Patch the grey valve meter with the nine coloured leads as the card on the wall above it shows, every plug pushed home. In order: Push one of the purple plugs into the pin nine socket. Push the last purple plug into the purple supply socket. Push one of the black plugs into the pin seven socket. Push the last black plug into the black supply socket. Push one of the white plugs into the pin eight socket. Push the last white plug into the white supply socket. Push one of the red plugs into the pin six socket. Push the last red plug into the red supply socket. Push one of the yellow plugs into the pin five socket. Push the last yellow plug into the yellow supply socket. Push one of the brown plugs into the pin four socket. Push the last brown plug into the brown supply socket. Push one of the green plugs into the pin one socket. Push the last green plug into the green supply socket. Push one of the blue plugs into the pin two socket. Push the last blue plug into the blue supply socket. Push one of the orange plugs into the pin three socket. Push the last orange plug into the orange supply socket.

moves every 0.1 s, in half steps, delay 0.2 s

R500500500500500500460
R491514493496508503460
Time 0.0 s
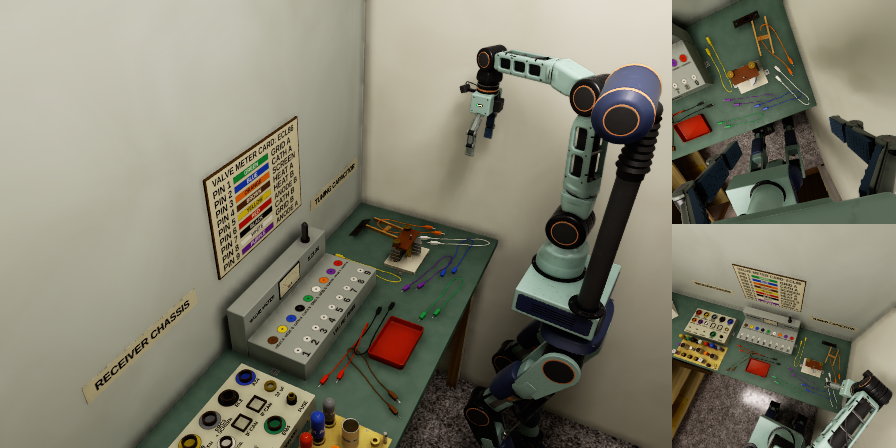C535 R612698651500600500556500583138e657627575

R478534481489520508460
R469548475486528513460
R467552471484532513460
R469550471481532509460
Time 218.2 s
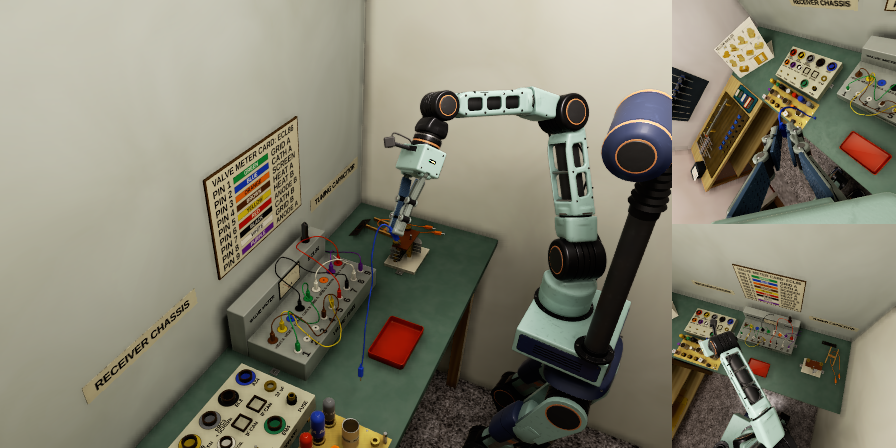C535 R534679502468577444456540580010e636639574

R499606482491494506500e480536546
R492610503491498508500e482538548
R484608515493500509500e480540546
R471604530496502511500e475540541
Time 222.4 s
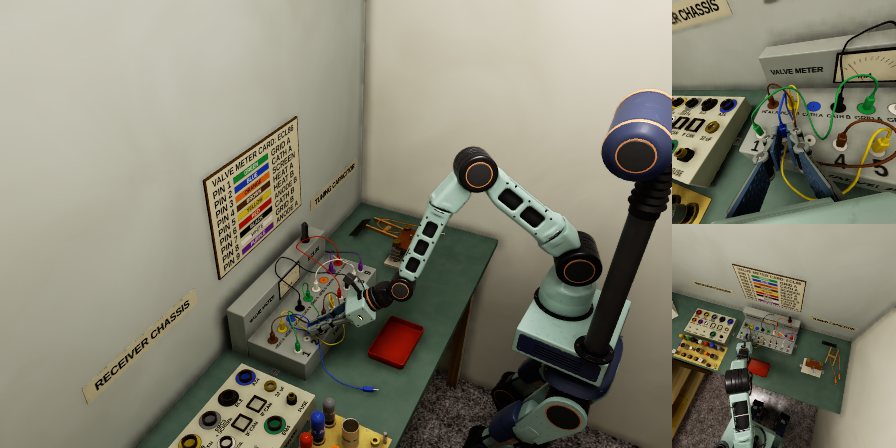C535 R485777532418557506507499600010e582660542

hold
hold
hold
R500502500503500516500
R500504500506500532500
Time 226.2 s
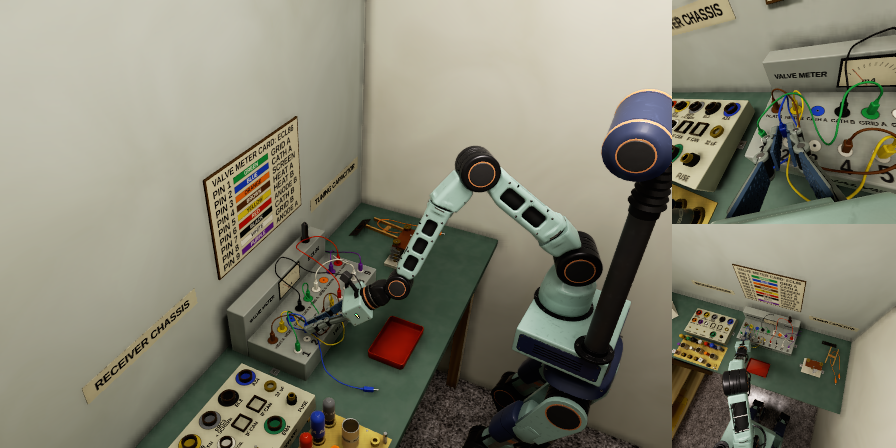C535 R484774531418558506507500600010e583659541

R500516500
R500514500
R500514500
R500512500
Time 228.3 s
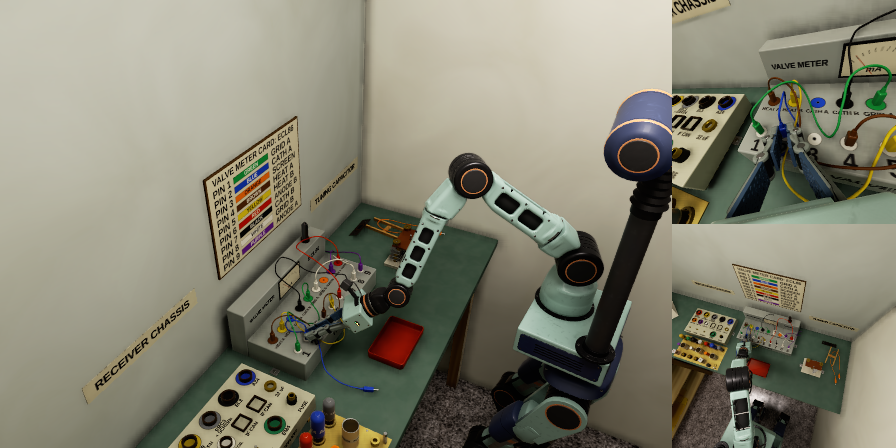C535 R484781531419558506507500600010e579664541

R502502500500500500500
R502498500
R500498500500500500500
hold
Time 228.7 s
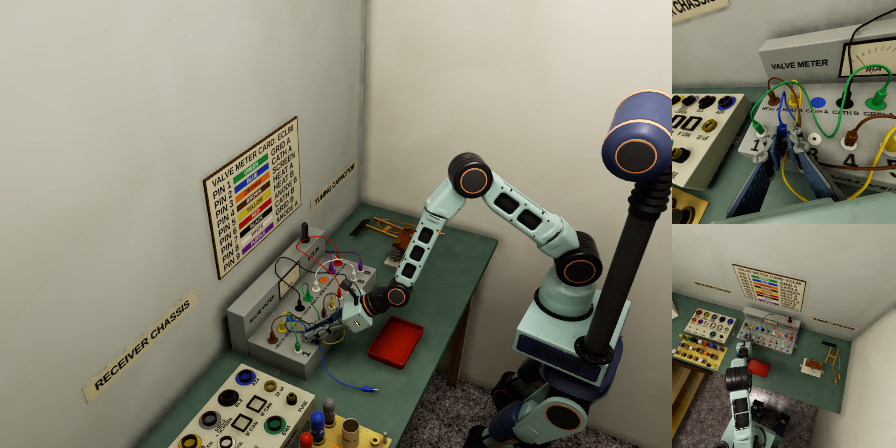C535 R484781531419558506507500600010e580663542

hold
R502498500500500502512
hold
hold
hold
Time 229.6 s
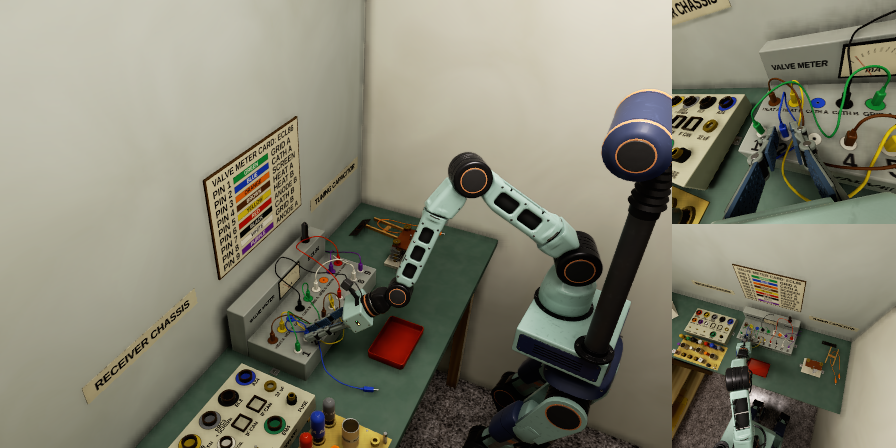C535 R484781531418557506507500600023e580663542

R530444499
R536426498
R536414498
R532410498
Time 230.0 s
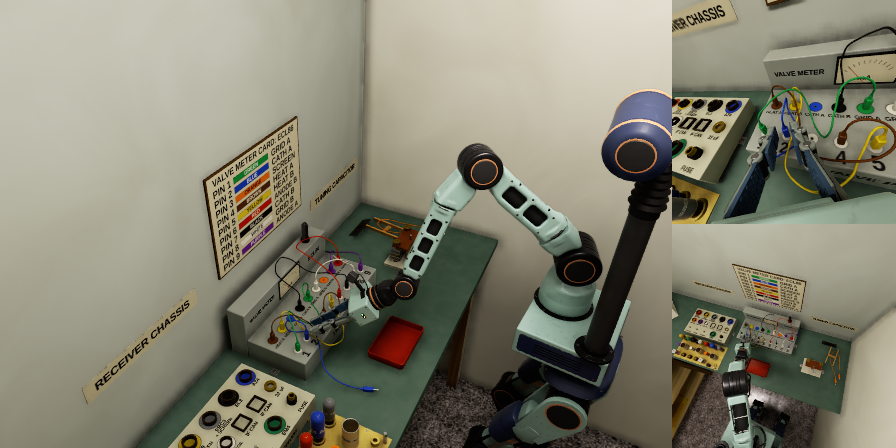C535 R488772530418557506507500600023e585657541

R526416499
R520430499
R512456498
R504480499
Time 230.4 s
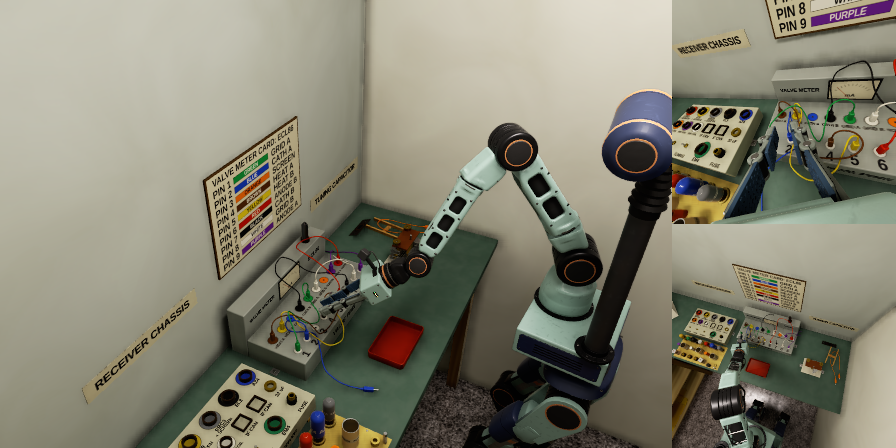C535 R495753530418557506507500600023e600643538

hold
hold
hold
B504498500
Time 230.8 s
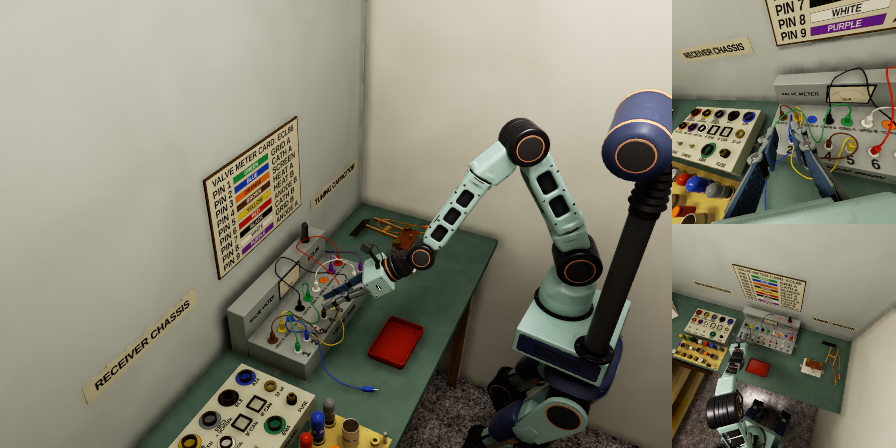C535 R496749530418557506507500600023e606639536

B515494500
B531488500
B543484500
B547482499
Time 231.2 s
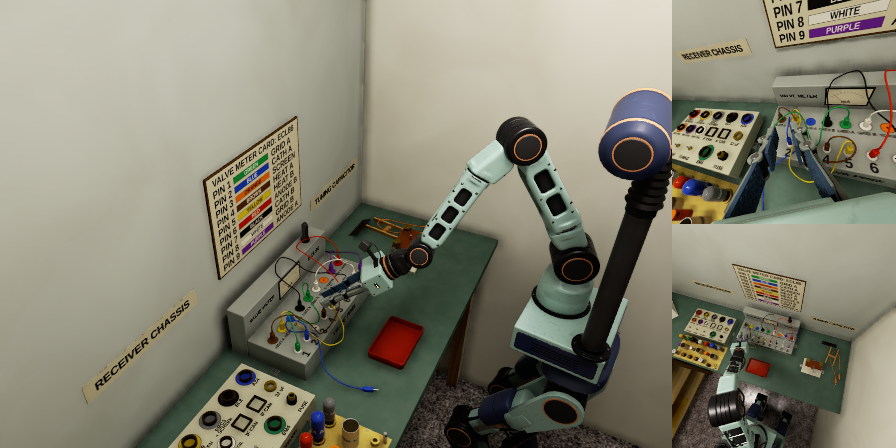C535 R494749533418557506507500600023e604639539

B545483499
B535487500
B520492500
hold
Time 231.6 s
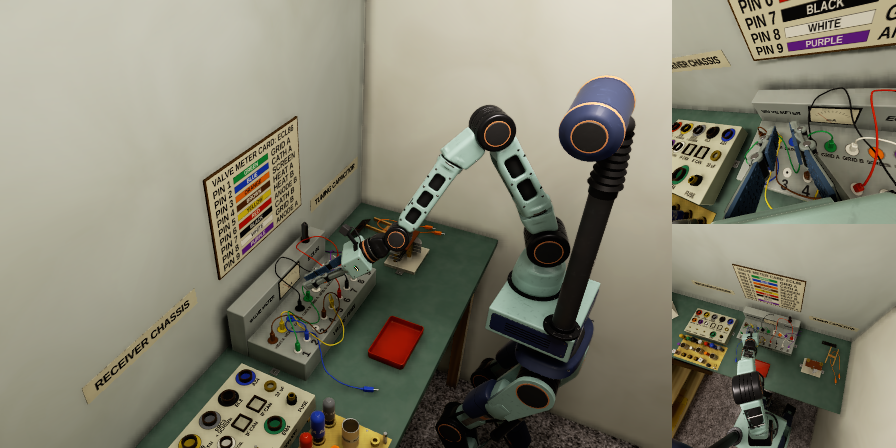C535 R480750552418557506507500600023e590639558

R504496497500500500500
R502498498
hold
hold
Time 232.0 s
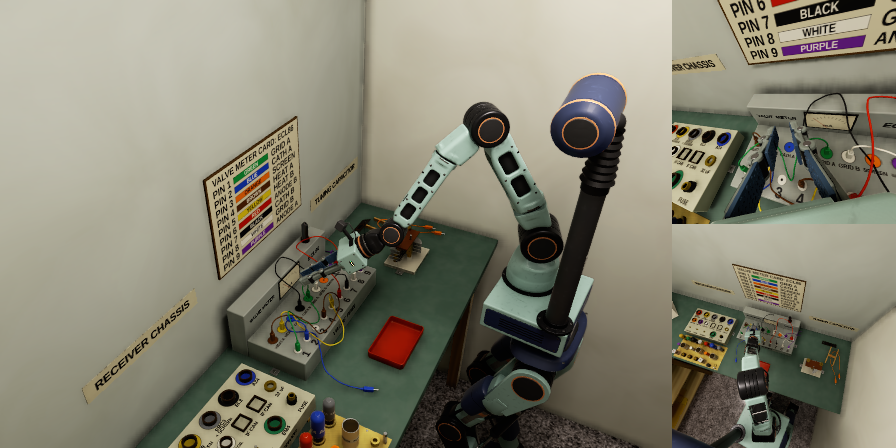C535 R480749553418557506507500600023e589639560

hold
R509498484492500487500
R521498468483500474500
R526494461479498471500
R528496461478498469500
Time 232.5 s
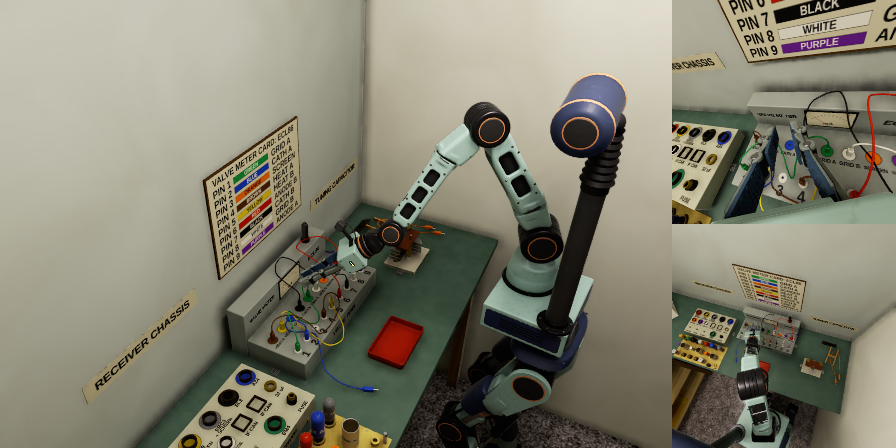C535 R481749551422563503507504600023e592638558

R526498461480498469500
R525496455481496471500
R525496457480496469500
R526498461480496469500
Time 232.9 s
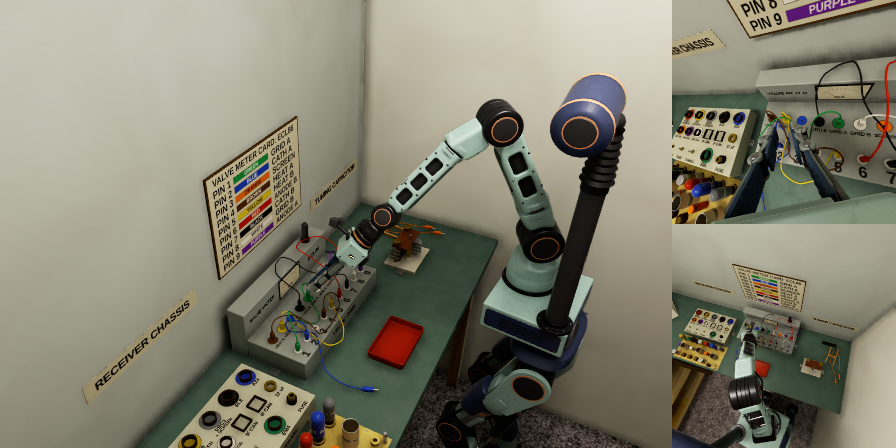C535 R487748542438578491508518598023e596636552

R527500457482494467500
R529502454484492466500
R529506454486492468500
R529508454486492468500
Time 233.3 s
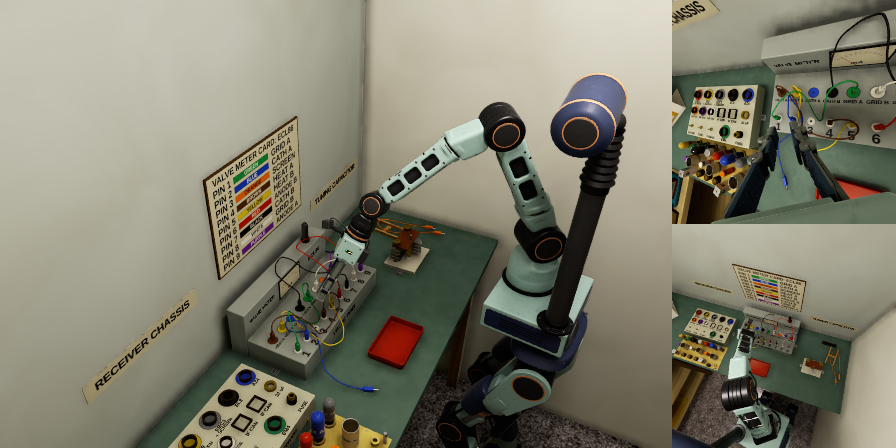C535 R492748534455587479510529595023e595636549

R528514452488492466500
R528518452492492465500
R528526452494490465500
R528532452496490464500
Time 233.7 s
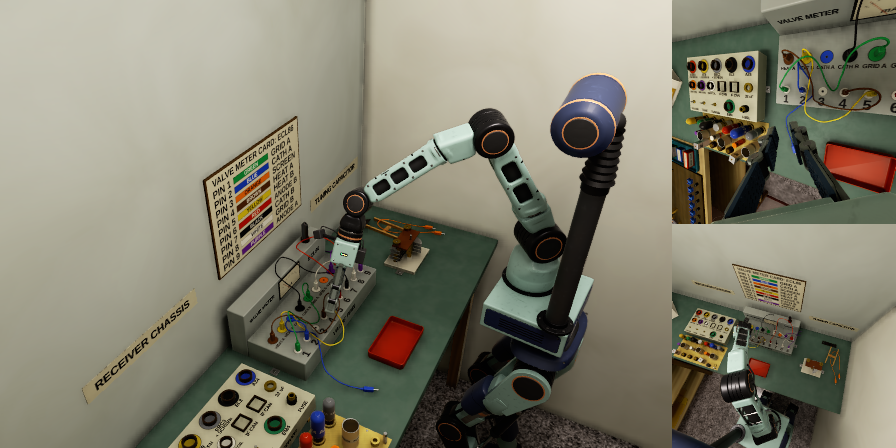C535 R499750523482593467513535593023e586642547

R525542457498490464500
R523548459502490465500
R518554464506492466500
R515556467508492466500
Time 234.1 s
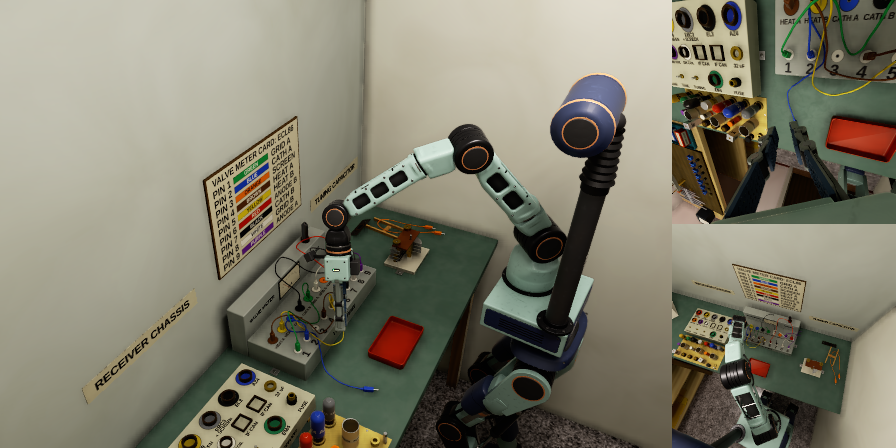C535 R504758513510593465516533593023e573653543

R512562474510494466500
R509564480513494467500
R505566483515496467500
R500564488515496469500
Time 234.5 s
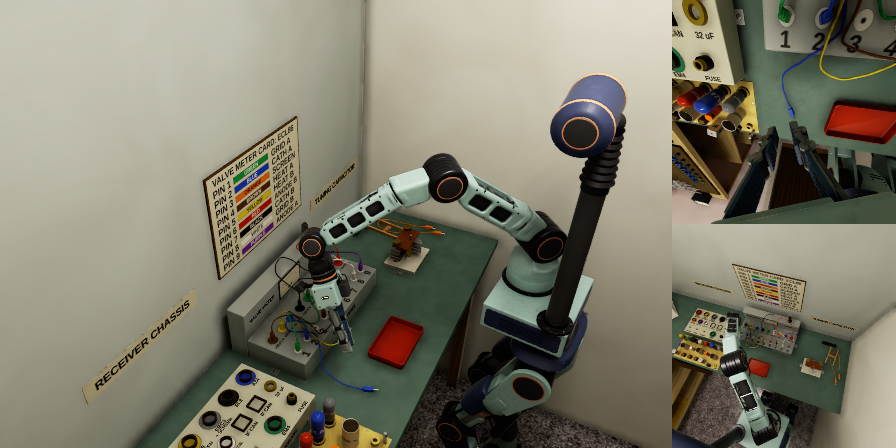C535 R507768507532590471518524595023e562666538

R501560492515498471500
R499554492514500475500
R499548494511500480500
R501544496508500486500
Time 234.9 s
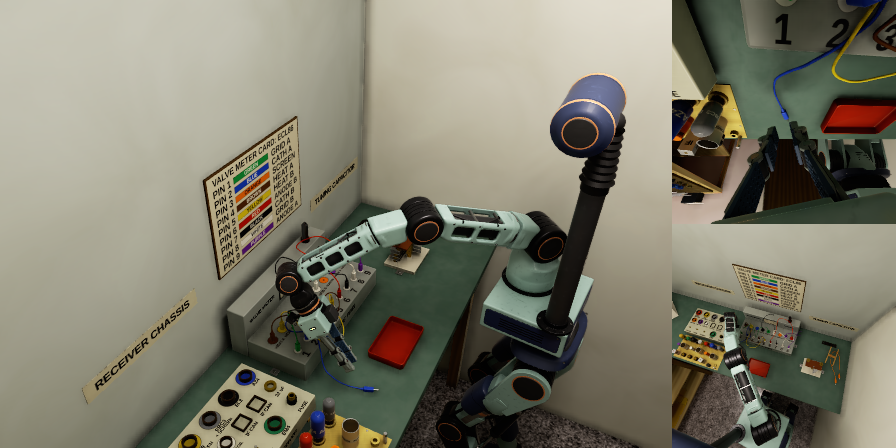C535 R508782504554582482519508598023e551693532

R501530496503500493500
hold
R498502500
R498498500
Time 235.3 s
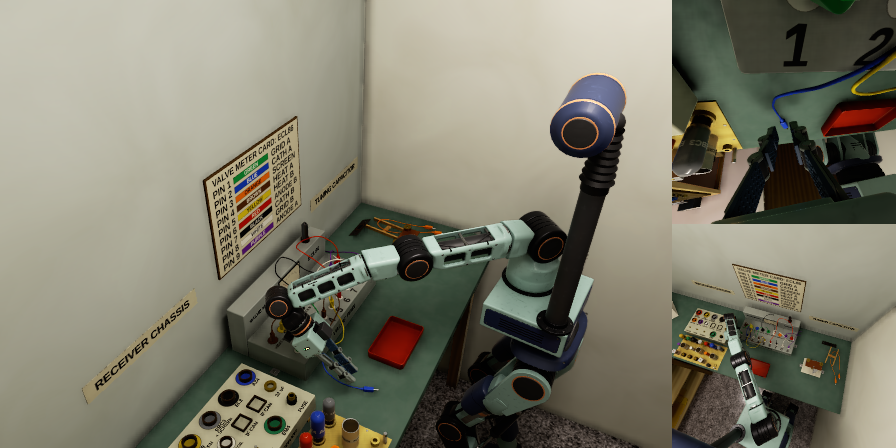C535 R508791503563577488519500598023e548721531

hold
hold
hold
R521508494500494500500
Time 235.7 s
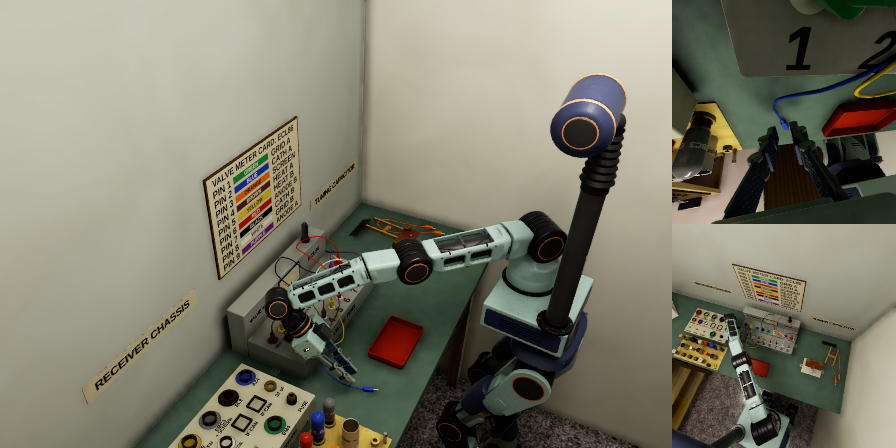C535 R508791503563577487519500598023e548720532

R543518488500488500500
R551526489500486500500
R541534493502490502500
R526534496502494500500
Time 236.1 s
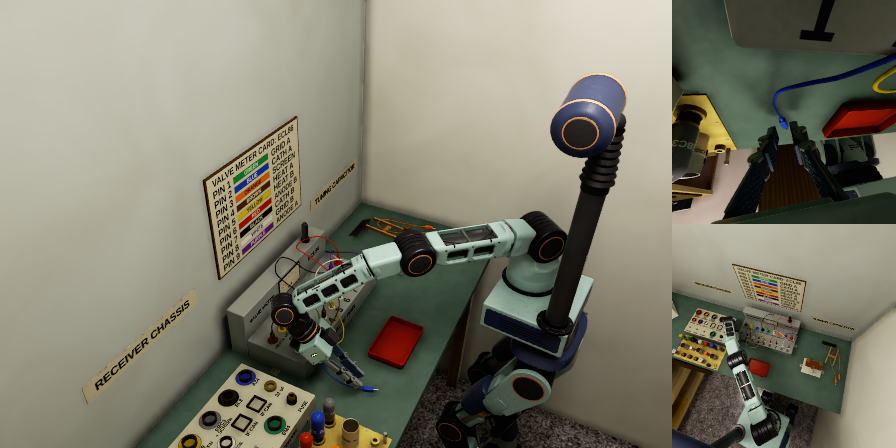C535 R514794501564576491514501599023e549711529

R511524496500498500500
R502514500
hold
hold
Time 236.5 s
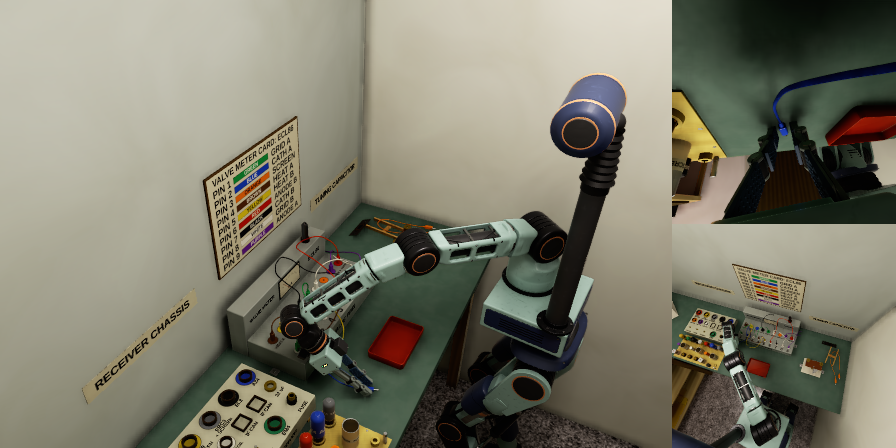C535 R519800500564576494510500600023e550708525

R498506500500500500477
hold
hold
hold
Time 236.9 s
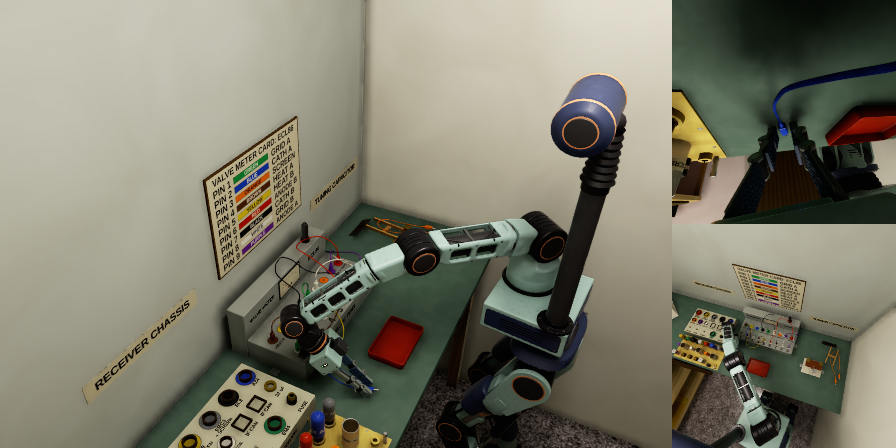C535 R519800501564576494510500600019e550708525

R500504498
hold
hold
hold
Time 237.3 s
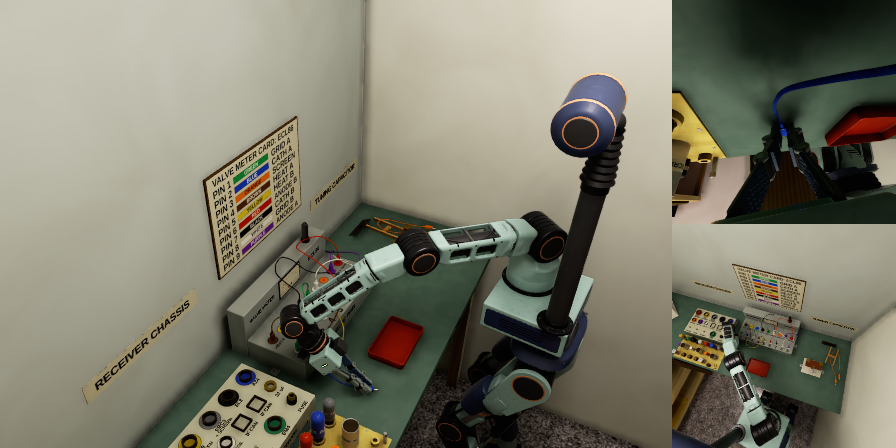C535 R518800501564576494510500600010e550708526

R500480498499500504500
R496452503500500510500e515426491
R484426515502500522500
R473414529504500532500
R463414541503500538500
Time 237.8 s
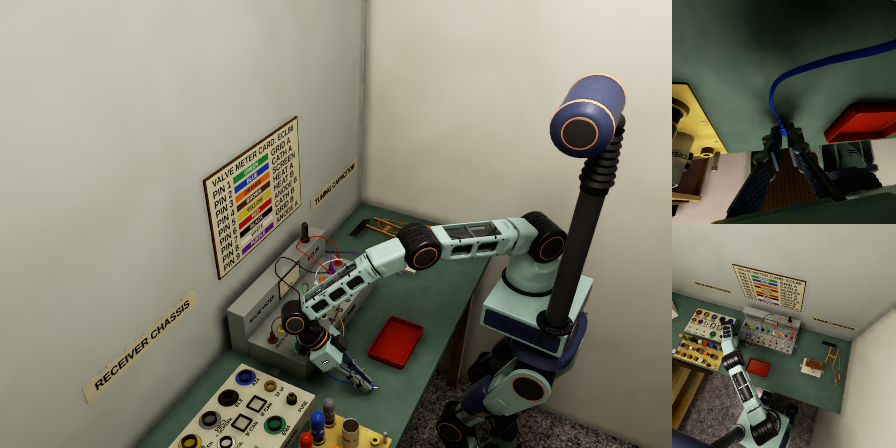C535 R518794501560580494510500600010e553694525

R456422548503500538500
R450428551503500538500
R447432554505498538500
R445436554505498538500
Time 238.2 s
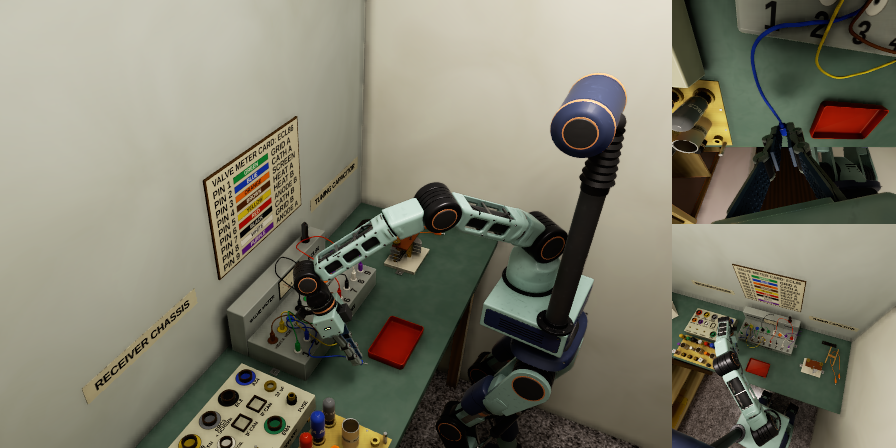C535 R509776510536593495510502599010e563669528

R447440556503500538500
R445440556503500538500
R443438559503500538500
R443440557505500538500
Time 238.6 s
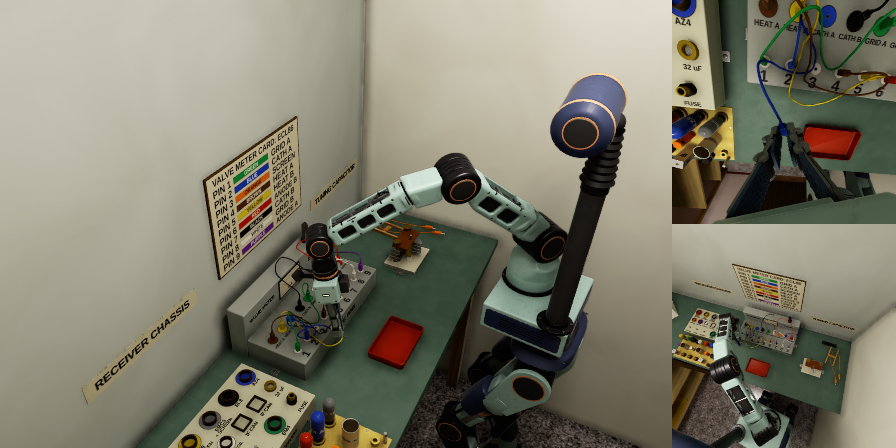C535 R499764521512599497509502600010e571658532

R443444559505500538500e543460513
R443446557503500538500
R441448559503500540500
R438458564505500540500
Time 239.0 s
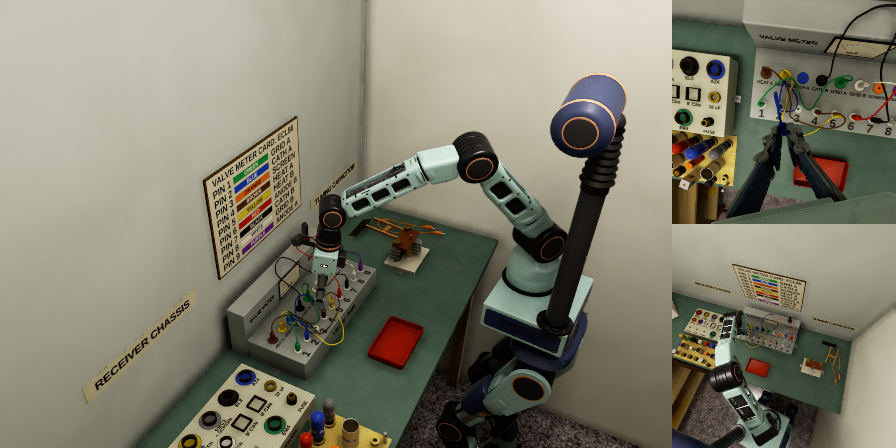C535 R487751534483599500508502600010e580648536

R438474564505500540500
R453524547503500538500
R472572527503500538500
R488602514505500540500
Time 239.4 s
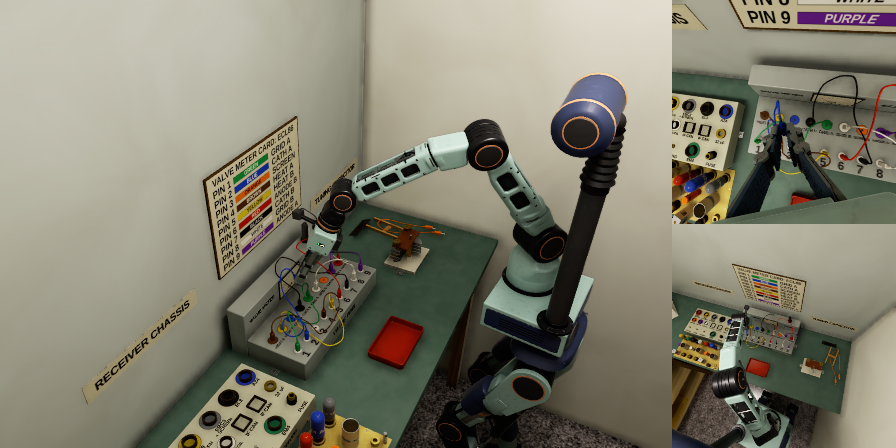C535 R474742547456590503508501600010e585643541

R499608506505500540500
R504600501502500534500
R504582499501500526500
R504562497500500514500
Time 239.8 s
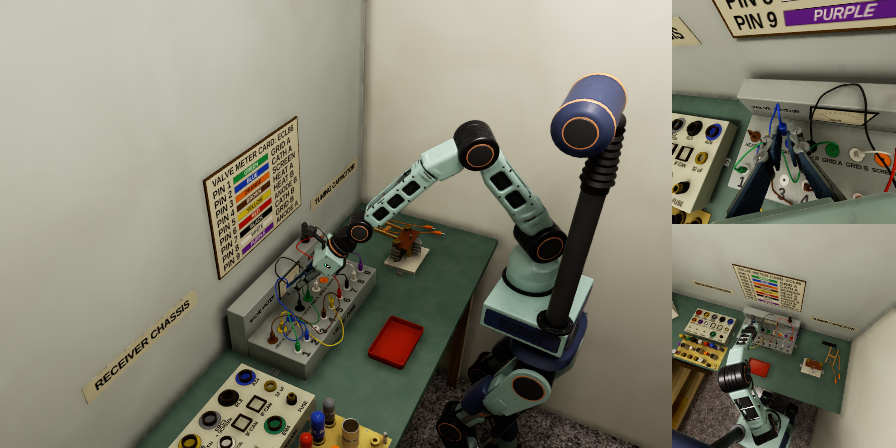C535 R471762551430571505507500600010e577648547

R502540498
R502522498
R502512500
hold
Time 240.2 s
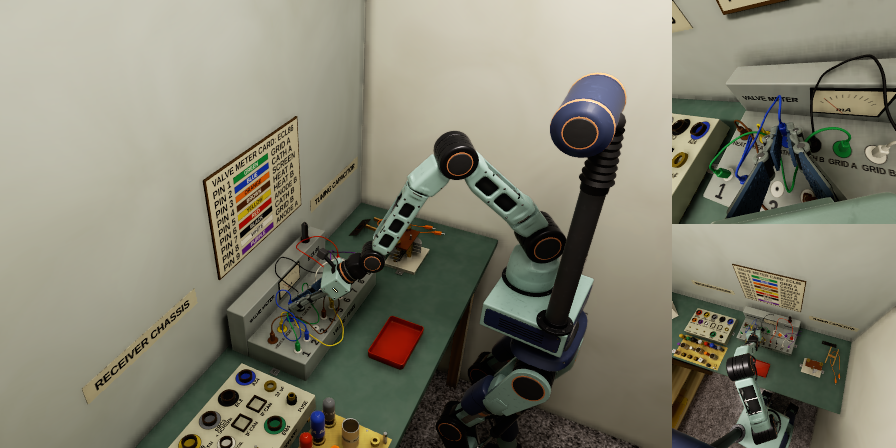C535 R471773551423564506507500600010e571654548

hold
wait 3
R498506498
R498510498
R500514498
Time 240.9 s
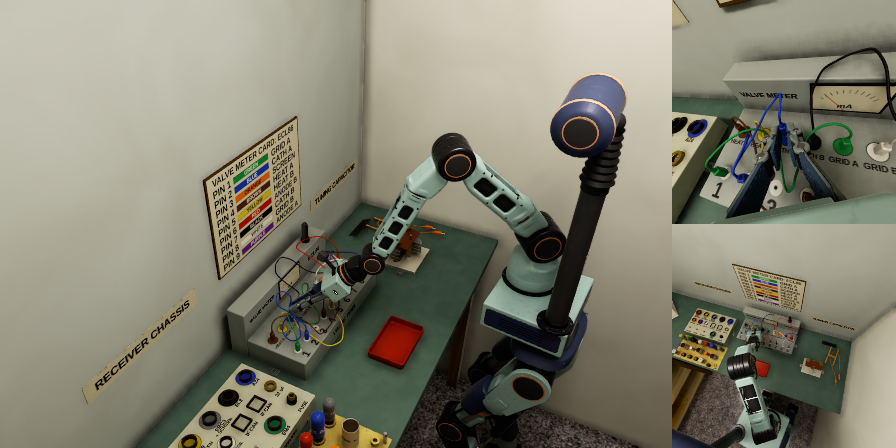C535 R471775551424564506507500600010e570655548

R500512498
R500514500
R500514500
R500510500
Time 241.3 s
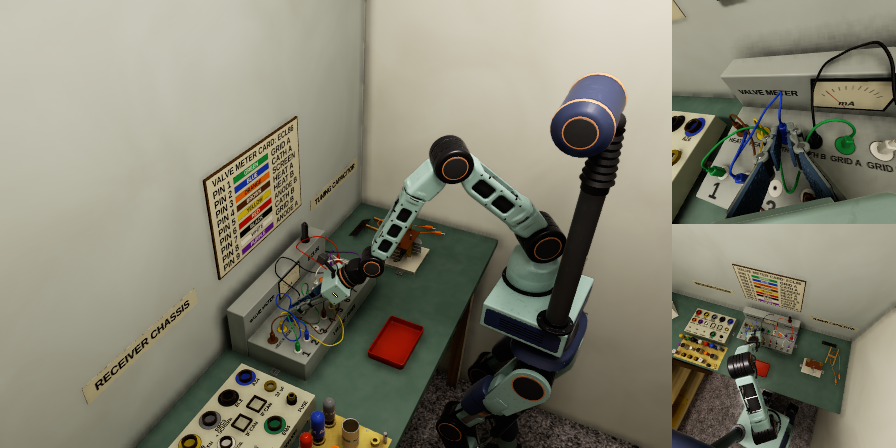C535 R471778551424564506507500600010e568657548

R500508500
hold
hold
hold
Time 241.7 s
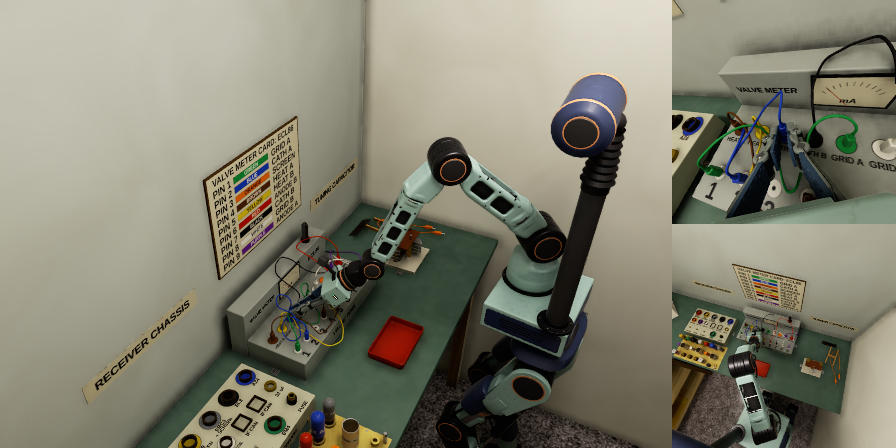C535 R471779551423564506507500600010e567658548

R498514500
R498522500
R498526500
R498532500
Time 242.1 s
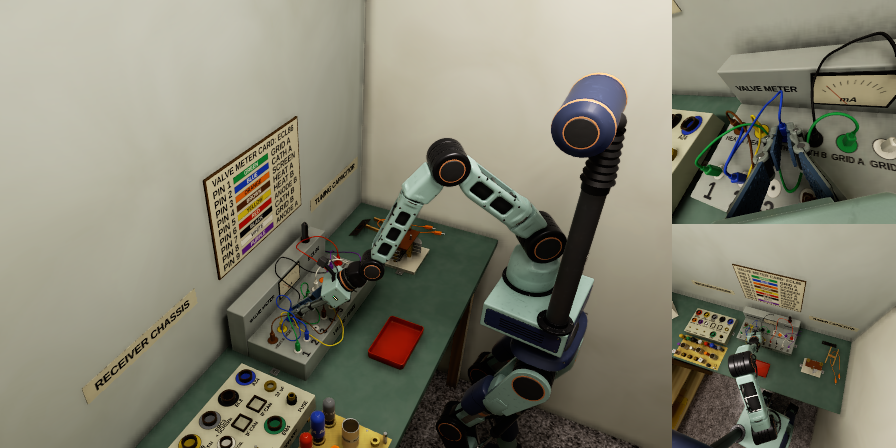C535 R471780551423564506507500600010e567658548

R498530500
R498526500
R498526500499500494500
R496526501498500490500
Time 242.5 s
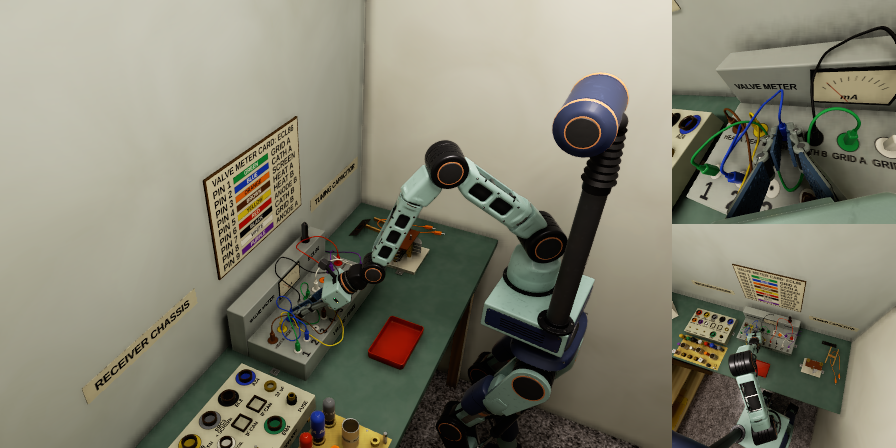C535 R471781551422563506507500600010e565660548

R496524501498500488500
hold
R498516500499500494500
R498506500500500498500
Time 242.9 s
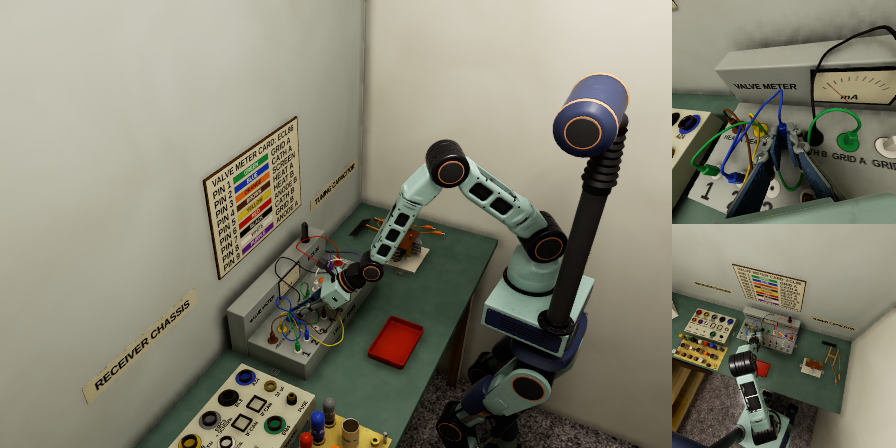C535 R471781551424565505507500600010e566659548

R500502500500500500500
R500498500500500502500
R500496500
hold
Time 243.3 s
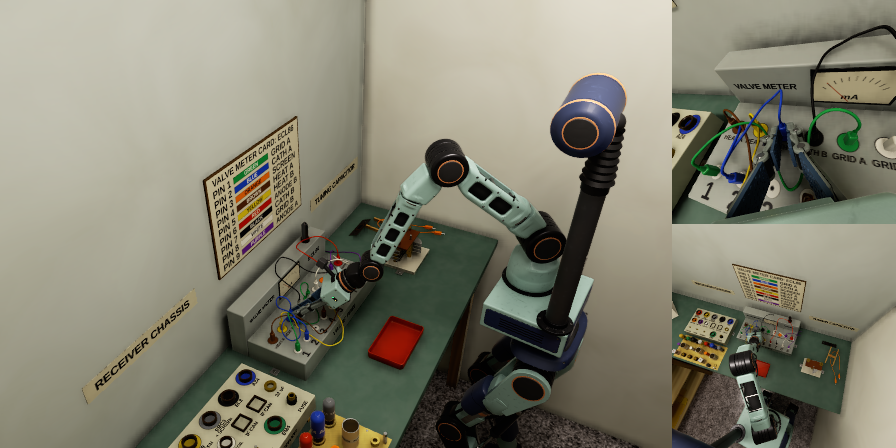C535 R471781551424564505507500600010e566659548

hold
R500496500500500500512
hold
hold
R500502500
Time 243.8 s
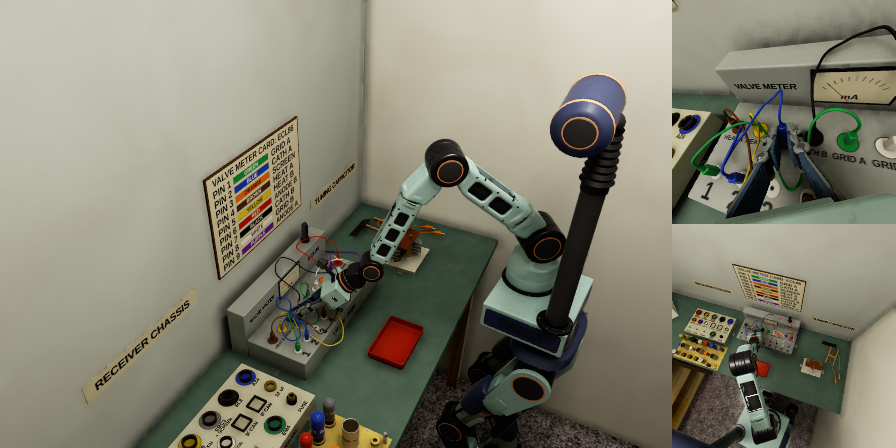C535 R471781551424564505507500600016e567658548

R506488499
R518464499
R535438502501500496500
R548422510503500483500
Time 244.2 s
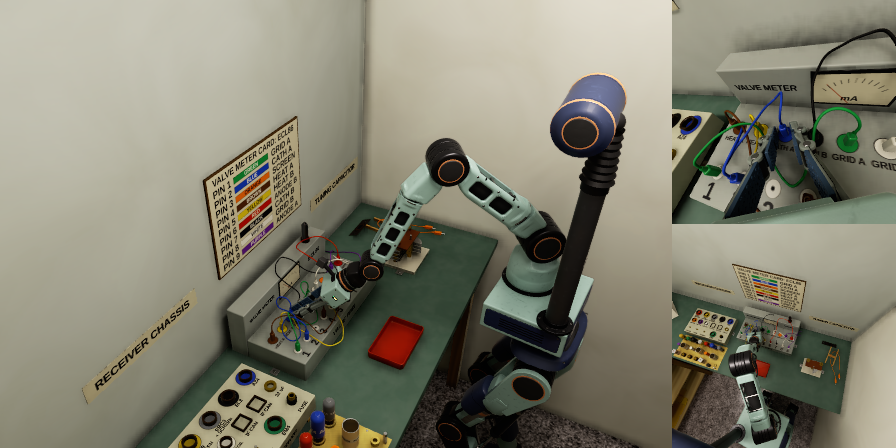C535 R471780551424565505507500600023e567658548

R557422525506500475500
R564432542507502470500
R569446557506504466500
R571458571506504466500
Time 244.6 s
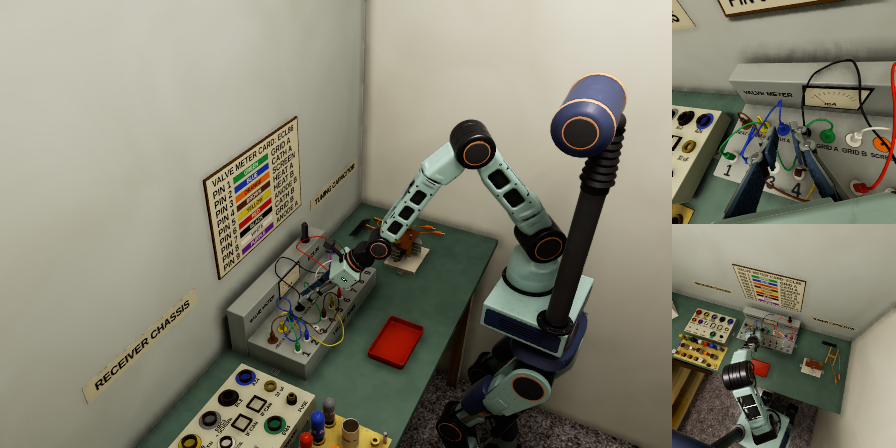C535 R482763554432573507507497600023e586641546

R569474581506504466500
R566488588506506466500
R564496588506506466500
R565500590507508468500
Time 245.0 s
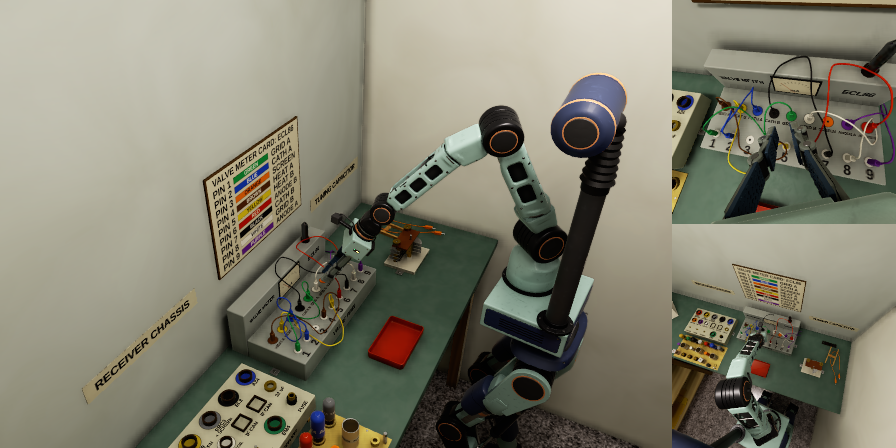C535 R496755567449585511508492599023e595636546

R565502594507508468500
R565504592505508469500
R563504593503508471500e478510514
R563504591503508471500
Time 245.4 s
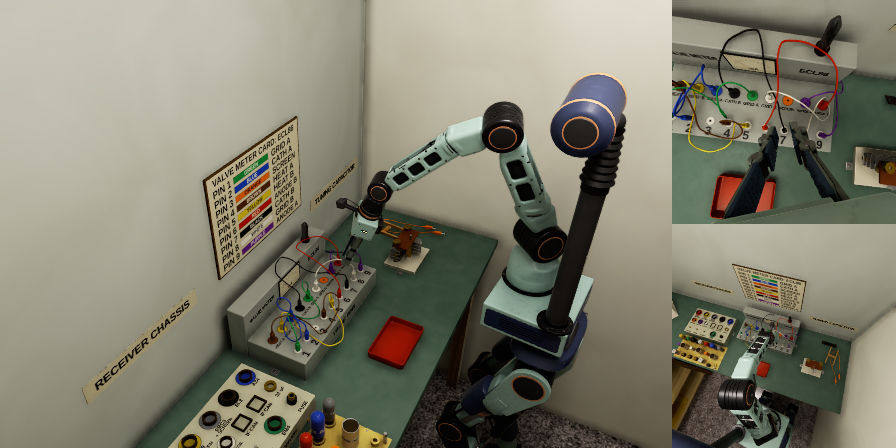C535 R510754586471594517510486598023e596636549

R563504591503508471500
R563504593501510473500
R563504591500510476500
R562504589498510476500
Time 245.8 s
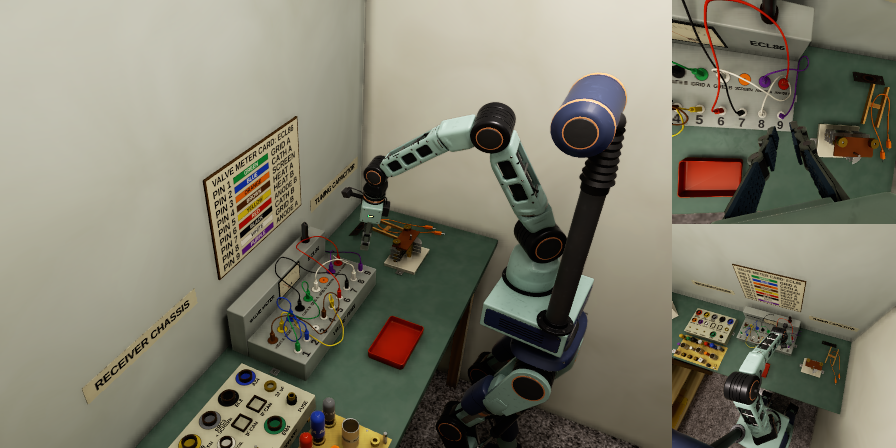C535 R524755605493598519512482598023e591638553

R562506587498508476500
R563506591496508476500
R560504589494508479500
R562504589494508479500e464538549
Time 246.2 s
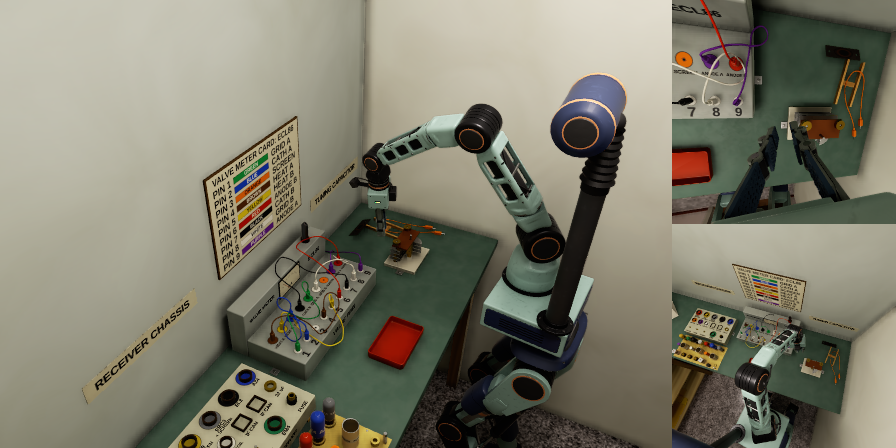C535 R540756627514598517516481597023e583644564

R562504587494508479500
R560504587495508481500
R563506593493508481500
R562510589491506481500
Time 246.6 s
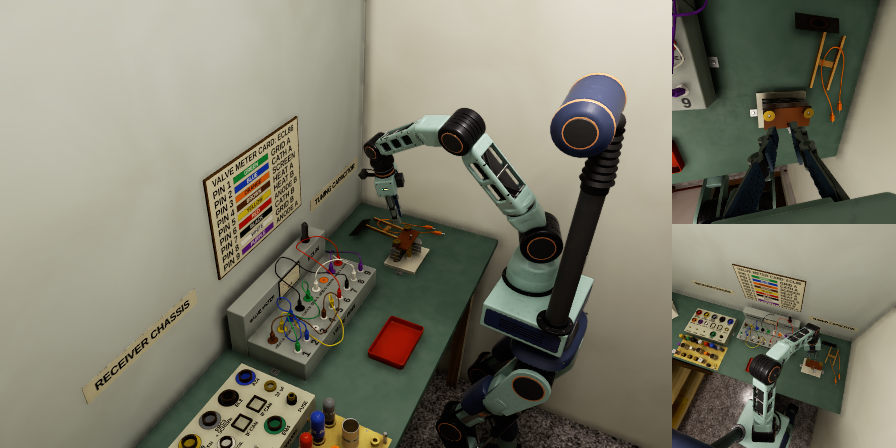C535 R551757643528595511519483597023e577650572

R562516589489506482500
R560524587489506484500
R557536581489506484500
R554548576489504484500
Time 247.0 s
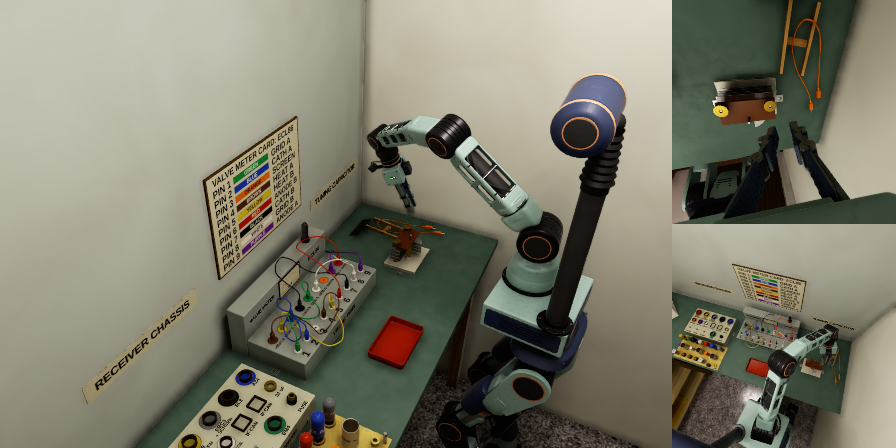C535 R567759665543590500523489597023e573666594

R546566567489502484500
R536580555489502484500
R528588542489502484500
R517584527491502485500
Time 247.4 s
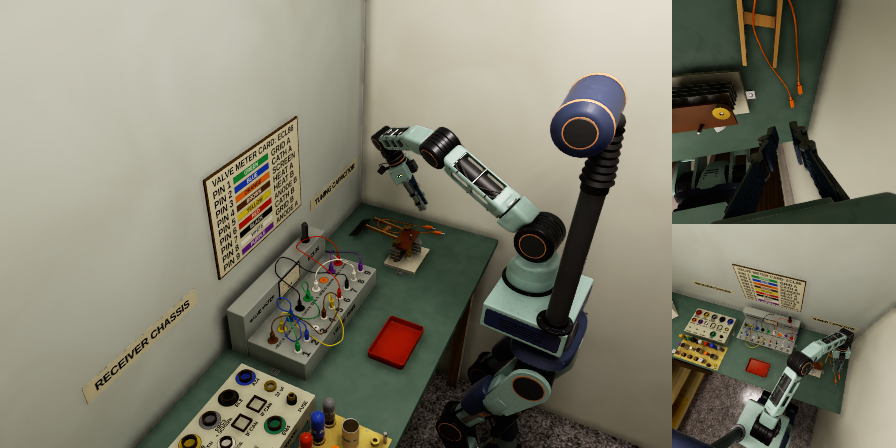C535 R577769679553585491525495597023e573681609

R509576515492500489500
R503556508
R503534506500500498500
hold
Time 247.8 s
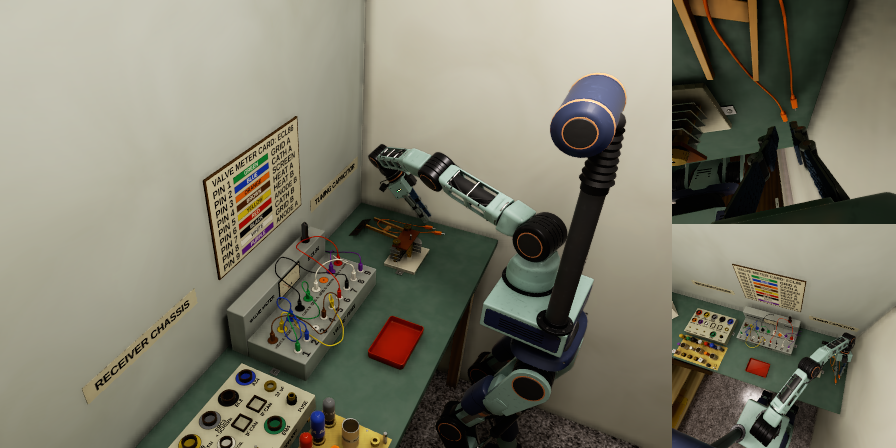C535 R581787685562577484526500597023e576708622

hold
R498498500
hold
hold
